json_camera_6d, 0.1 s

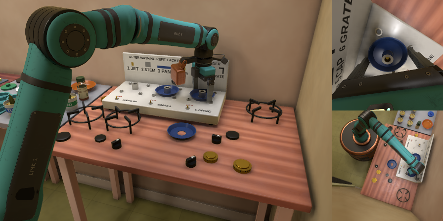R 148 -73 1071, 2 88 48, 37 44 -82, 110. Camera 522, -2 -88 -48
{"arm": {"position": [0.148, -0.073, 1.071], "rotation": [0.931, -0.193, 0.311, 0.365, 0.438, -0.821], "gripper": 0.110}}

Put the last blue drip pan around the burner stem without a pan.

{"arm": {"position": [0.143, -0.082, 1.056], "rotation": [0.931, -0.193, 0.311, 0.365, 0.438, -0.822], "gripper": 0.110}}
